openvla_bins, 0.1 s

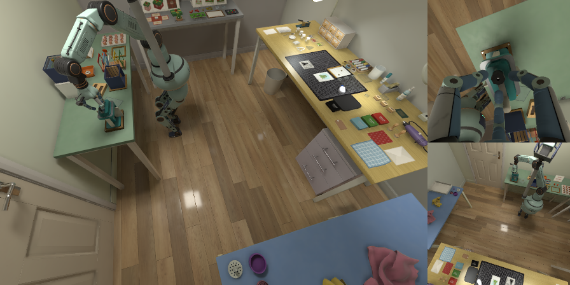R -662 -208 993, -1 52 85, -85 -45 26, 42, tips 0 -30 147, 24 15 147, -25 15 146. Base. Camera 1760, 1 -51 -86

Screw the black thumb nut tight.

128 122 119 128 128 128 77 128 128 128 128 128 128 128 128 128 128 128 128
